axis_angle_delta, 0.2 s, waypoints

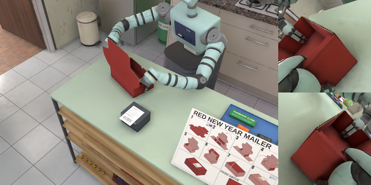R 578 -114 17, -1 -4 -100, 6 100 -4, 5, tips 13 29 104, 18 46 106, 4 47 104. L 593 126 19, 1 9 -100, 6 99 9, 4, tips 14 -34 103, 18 -51 103, 4 -51 105. Base. Camera 1316 942 1102, -45 -54 -71, -77 63 1

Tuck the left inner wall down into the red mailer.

right position: 0.1 0.0 0.1; rotation: 0.01 0.12 0.99 0.5; gripper: 0.0; thumb: 0.1 1.1 -0.3; index: -0.1 -0.9 -0.4; middle: 0.0 -0.1 -0.1
left position: 0.1 -0.2 -0.6; rotation: -0.99 0.06 0.11 4.7; gripper: 0.0; thumb: 0.0 -1.4 -0.6; index: -0.1 0.2 -0.1; middle: 0.0 0.8 -0.3
